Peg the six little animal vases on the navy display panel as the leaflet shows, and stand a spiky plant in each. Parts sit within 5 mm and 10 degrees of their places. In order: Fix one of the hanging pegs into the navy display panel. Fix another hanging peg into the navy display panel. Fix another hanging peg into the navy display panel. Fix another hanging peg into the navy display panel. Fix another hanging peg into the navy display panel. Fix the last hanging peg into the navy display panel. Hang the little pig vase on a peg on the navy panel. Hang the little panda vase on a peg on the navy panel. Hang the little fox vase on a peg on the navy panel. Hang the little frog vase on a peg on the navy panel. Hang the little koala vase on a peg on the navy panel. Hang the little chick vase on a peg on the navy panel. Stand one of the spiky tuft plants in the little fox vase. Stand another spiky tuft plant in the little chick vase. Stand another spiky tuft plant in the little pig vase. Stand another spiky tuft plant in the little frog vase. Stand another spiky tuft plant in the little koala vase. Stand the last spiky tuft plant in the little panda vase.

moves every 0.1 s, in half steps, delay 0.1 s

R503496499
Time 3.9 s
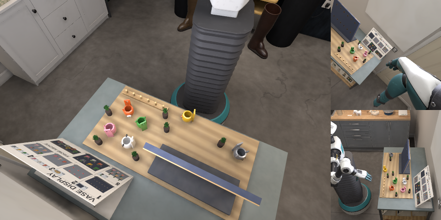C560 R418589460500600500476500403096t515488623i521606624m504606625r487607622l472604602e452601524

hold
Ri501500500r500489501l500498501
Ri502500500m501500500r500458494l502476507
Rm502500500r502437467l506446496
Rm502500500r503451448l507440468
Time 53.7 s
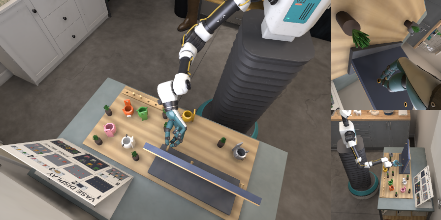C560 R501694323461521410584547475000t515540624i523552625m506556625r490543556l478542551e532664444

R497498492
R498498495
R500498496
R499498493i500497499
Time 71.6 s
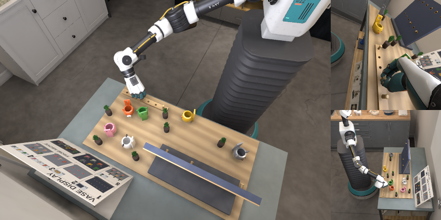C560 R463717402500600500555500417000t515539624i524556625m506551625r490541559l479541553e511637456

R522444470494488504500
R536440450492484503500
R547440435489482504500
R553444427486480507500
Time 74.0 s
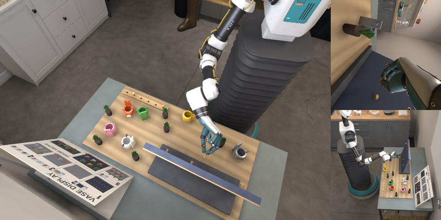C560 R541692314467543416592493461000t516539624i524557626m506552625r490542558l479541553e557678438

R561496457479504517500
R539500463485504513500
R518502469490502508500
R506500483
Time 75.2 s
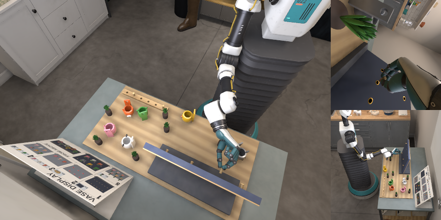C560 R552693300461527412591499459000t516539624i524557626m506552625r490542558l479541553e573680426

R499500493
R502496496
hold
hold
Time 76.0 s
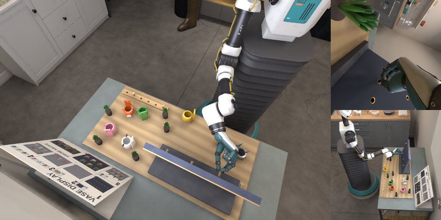C560 R551693298461529412591498459000t516539624i524557626m506552625r490542558l479541553e573679425

R497498497
R497500497
R498498495
R500498496
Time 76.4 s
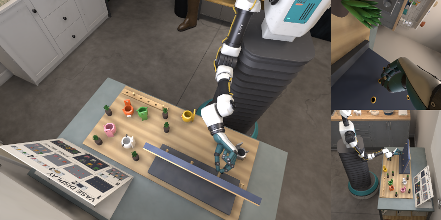C560 R550694297462528412592499460000t516539624i524557626m506552625r490542558l479541553e572679424

R500498496
R500498496
R498498495
R497500492
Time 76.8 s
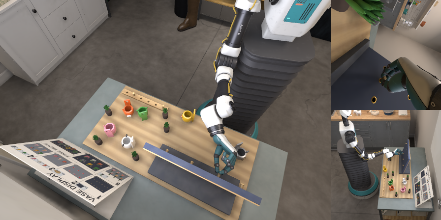C560 R550694296462528412592499460000t516539624i524557626m506552625r490542558l479541553e571678422

R497500492
R498498490
R497498492
R500498496
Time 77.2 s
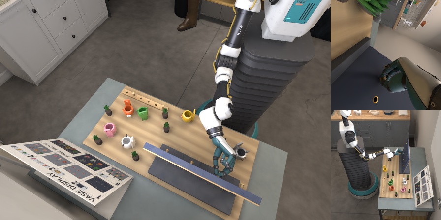C560 R549695293462528412592499460000t516539624i524557626m506552625r490542558l479541553e571677420

hold
hold
Rt501504499r500500501
hold
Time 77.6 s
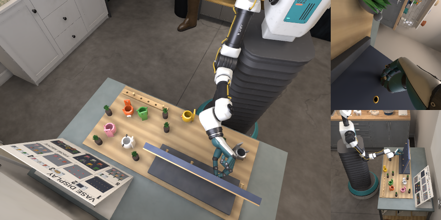C560 R549695293462528412592499460000t515539624i524557626m506552625r490542558l479541553e570677420

hold
R501498503
hold
hold
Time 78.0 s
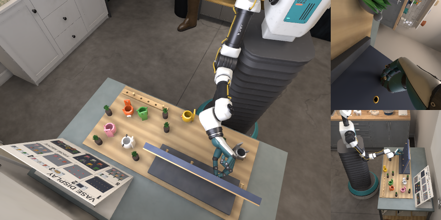C560 R548695293462528412592499460000t515539624i524556625m506552625r490542559l479541553e570677420

hold
Rt500502499i500497499
Rt501500500i500499500
R503496503t500498500i500502500m500502500
Rt500496500i500504500m500505500
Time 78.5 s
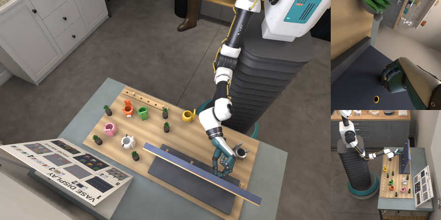C560 R548695293462528412592499460001t515538624i524557626m506552625r490542559l479541553e570677420

R508494512t500489500i501511500m500513500r500500502l500500502
R512490521i499511499m500516500r500498503l500499504
R522490525i499505499m500511500r500498504
R527490519i499500500m500503501r500498503l501499504
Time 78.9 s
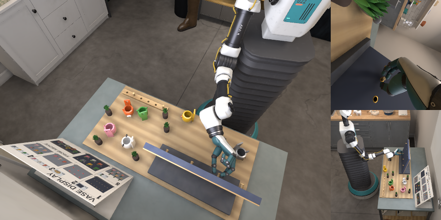C560 R549694296462528412592499460021t515529624i524567625m506564625r490542561l478540555e571678422

R531494505r500499503
R529496493r500500502
R520498489r500500502l500500501
R510500492
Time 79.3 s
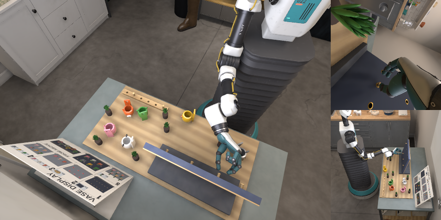C560 R555693297462528412592499460025t515527624i523567625m506567626r490540565l479539559e576679424

R501498492
R498500490
R496500489
R499500493
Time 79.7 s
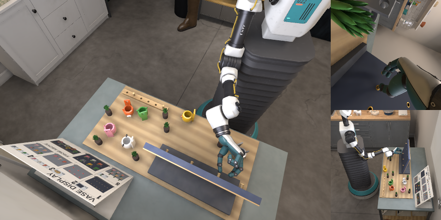C560 R555694294462528412592499460025t515527624i523567625m506567626r490540566l478539559e576679421

hold
R501496498
hold
Rt499499501
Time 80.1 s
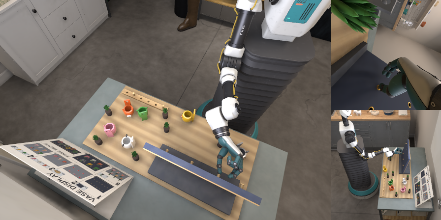C560 R555694294462528412592499460024t515527624i523567625m506567626r490540566l478539559e576678421

R502496501
R503494512499502497500
R504490526501508492500
R493488534505516485500
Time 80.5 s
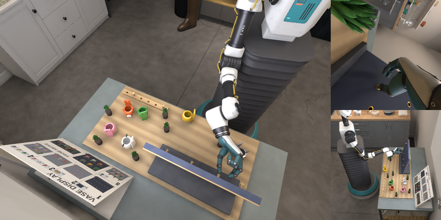C560 R555694295461529412591497459025t515526625i523567625m506567626r490540566l478539559e577679423

R481484537507524479500
R471484540506528476500
R466484542504528476500
R463486543506528476500
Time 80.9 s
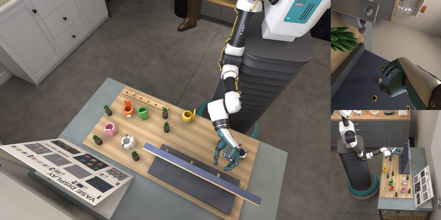C560 R550692304452539421581486444026t515526625i523567625m506567626r490540566l478539559e579682429

R463488543506530476500
R461488544504530476500
R462488544504530476500
R460488545504530476500
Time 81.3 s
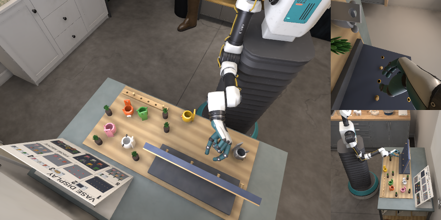C560 R541690313445551434564475428026t515526625i523567625m506567626r490540566l478539559e578683436

R462490546504530477500
R459490547504530477500
R459488547504532477500
R459492547504532477500
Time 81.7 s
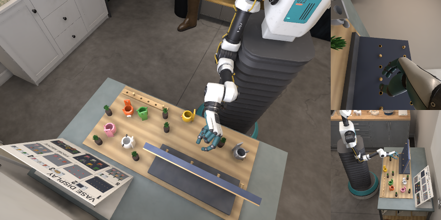C560 R532689324442563447543468415026t515526625i523567625m506567626r490540566l478539559e574683442

R461492548502532477500
R461494548501532478500
R462494546501534478500
R463496547501534478500
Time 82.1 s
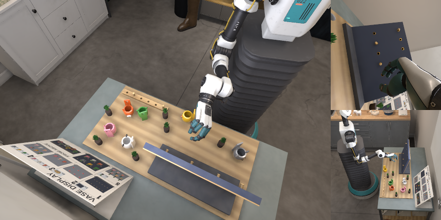C560 R524688333443572460520464409026t515526625i523567625m506567626r490540566l478539559e570683446

R463496549500534480500
R463498549499534482500
R463500549499534482500
R463500547499534482500
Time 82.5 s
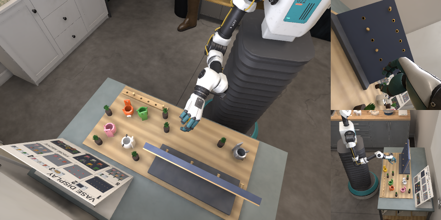C560 R515689345447581475488463408026t515526625i523567625m506567626r490540566l478539559e561681454

R463500547500534480500
R464502545499534482500
R466504546498534484500
R468504547498536484500
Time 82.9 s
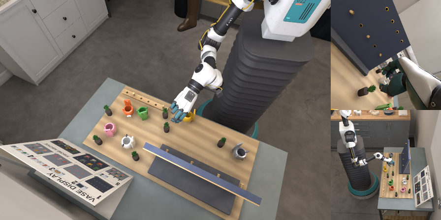C560 R508690354453587485465466413026t515526625i523567625m506567626r490540566l478539559e555678458

R471506546497536483500
R471508544497536483500
R471508544498534484500
R471510544498534484500
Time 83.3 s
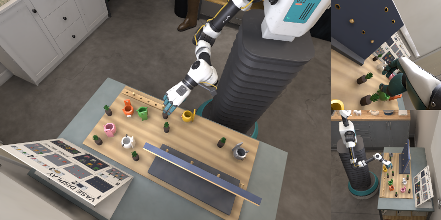C560 R502692365461592493440469426026t515526625i523567625m506567626r490540566l478539559e548674463

R474512543498536484500
R477514542498536484500
R480516539497536483500
R481518537497536483500
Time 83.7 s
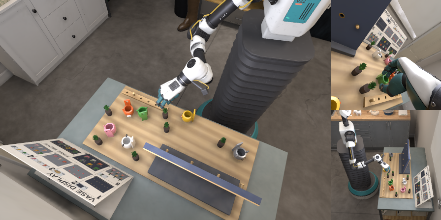C560 R496696375473596500418478447026t515526625i523567625m506567626r490540566l478539559e539668467

R484522535498534484500
R488526532498534484500
R493530530497534483500
R499536526495534482500
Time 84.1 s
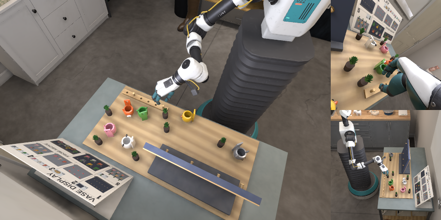C560 R493700382484599503406486467026t515526625i523567625m506567626r490540566l478539559e536666468

R504540520496532480500
R506540511497526483500
R506536505497518488500
R504522502
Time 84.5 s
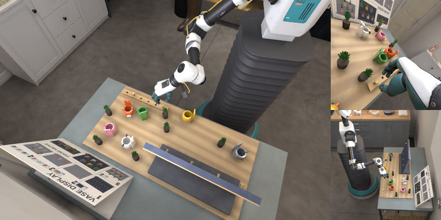C560 R494710387499600501400499491026t515526625i523567625m506567626r490540566l478539559e538667467

hold
R503498499
hold
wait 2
R502498496500502500500
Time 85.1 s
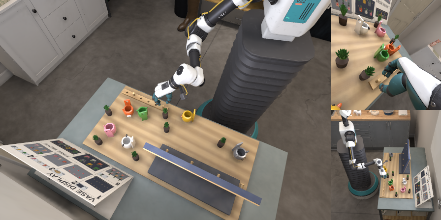C560 R494712387501600501400501493026t515526625i523567625m506567626r490540566l478539559e538667467

R500498496
hold
hold
hold
R505512498t500507500i500495500m500495500
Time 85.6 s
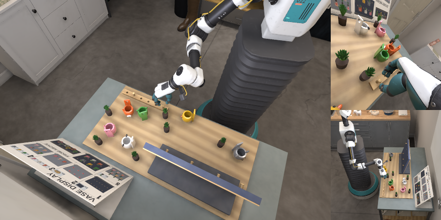C560 R494712386501600501400501494026t515526625i523567625m506567626r490540566l478539559e539668467

R508526497
R507530499t500507500i500495500m500494500
R505522498499500502500t500507500i500495500m500494500
R503514499t500506500i500495500m500494500
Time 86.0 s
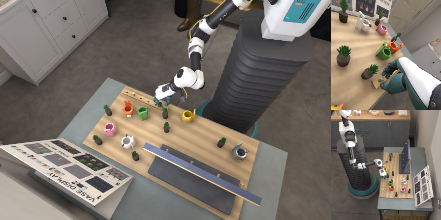C560 R495717386501600501400501494014t515533625i523562626m506562626r490540566l478539559e542670466

R503508499t500507500i500494500m500494500
Rt500506499i500494499m500494499
Rt500504499i500498499m500496499
Rt501508497i500498498m500498498
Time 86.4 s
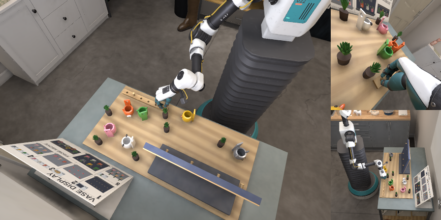C560 R495719386500600500400500494002t515539625i524556626m506555626r490540566l478539559e544672465

Rt501512496i499496499m500497498r500500497l501500497
Ri499495499
Rr500500497
Rr500500497l501501498
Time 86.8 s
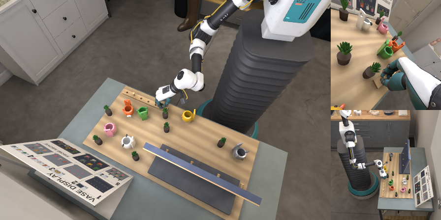C560 R495719386500600500400500494000t515542624i524557626m506554625r490540563l479539557e544672465

Rl501501498
R501496498r500500497l500500498
R501482498r500501497l500500498
R500466500499500502500
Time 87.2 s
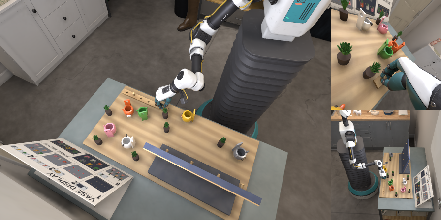C560 R495719386500600500400500494000t515542624i524557626m506554625r490540560l479540554e544672465

R492450499496496514500r500501498l500501498
R483440494492494523500
R480434486487492529500
R485434476483492532500r500501499l500501499
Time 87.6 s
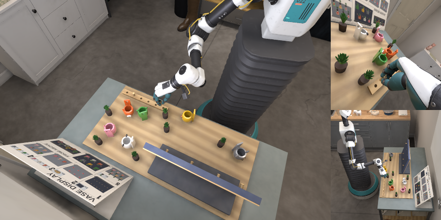C560 R491707385487599494401486491000t515542624i524557626m506554625r490541557l478541552e539668469

R495440463481490533500
R504446451479488532500
R517454444478486530500r499501499
R526458437476486529500
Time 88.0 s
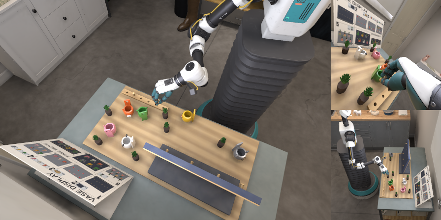C560 R490695375466591479408463487000t515542624i524557626m506554625r490542556l478542551e545671467

R533460432474486528500
R542462427474484528500
R549464421476482529500
R555464417477482527500
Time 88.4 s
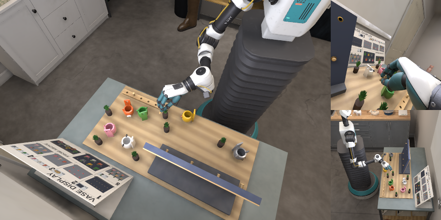C560 R497687359452578459420442485000t515542624i524557626m506554625r490542556l478542551e557679460

R558462416478482525500
R559462417478482525500
R562462416479482523500
R562460416479482521500
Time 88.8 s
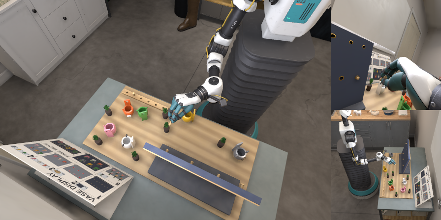C560 R509679341445561443434426486000t515542624i524557626m506554625r490542556l478542551e568683449

R563460419481482522500
R563460419481480522500
R563458419482480520500
R561458422485480519500
